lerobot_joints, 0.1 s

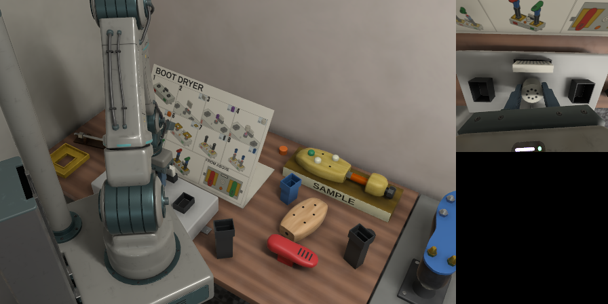R joints -66 33 -2 141 7 7 24, 196 284 87, 0 0 -100, 56 -83 0, 40. Torso joints 604. Base. Camera -78 -620 1059, 36 64 -68, 87 -49 1
{"j1.pos": -66.2, "j2.pos": 32.8, "j3.pos": -1.8, "j4.pos": 140.8, "j5.pos": 6.7, "j6.pos": 6.5, "j7.pos": 23.9, "grip.pos": 36, "t1.pos": 604.1, "forward.pos": 0.0, "left.pos": 0.0, "turn_left.pos": 0.0}

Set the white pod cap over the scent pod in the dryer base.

{"j1.pos": -69.0, "j2.pos": 32.9, "j3.pos": -4.4, "j4.pos": 141.2, "j5.pos": 20.0, "j6.pos": 5.8, "j7.pos": 38.2, "grip.pos": 32, "t1.pos": 604.0, "forward.pos": -0.1, "left.pos": 0.0, "turn_left.pos": 0.0}
